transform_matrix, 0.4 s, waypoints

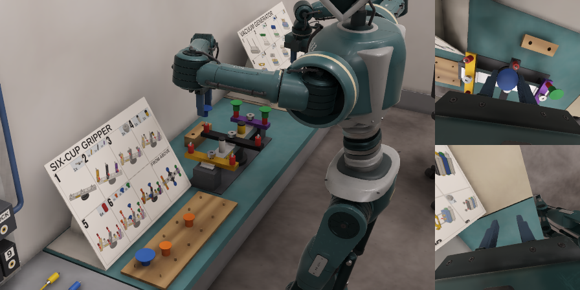R 325 -419 172, 0 -1 -100, -98 17 0, 39. L 468 22 177, -1 1 -100, 5 -100 -1, 41. Base. Camera -351 1486 1027, 40 -76 -50, -88 -47 0
right matrix: -0.174 -0.985 -0.005 0.325 -0.985 0.174 -0.006 -0.419 0.007 0.003 -1.000 0.172; gripper: 0.039
left matrix: 0.999 0.054 -0.008 0.468 0.054 -0.998 0.012 0.022 -0.008 -0.012 -1.000 0.177; gripper: 0.041
base: 0.000 0.000 0.000

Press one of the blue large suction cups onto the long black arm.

right matrix: -0.174 -0.985 -0.009 0.325 -0.985 0.174 -0.009 -0.419 0.010 0.007 -1.000 0.172
left matrix: 1.000 0.000 -0.002 0.476 0.000 -1.000 0.003 0.000 -0.002 -0.003 -1.000 0.154; gripper: 0.039
base: -0.001 0.000 0.000
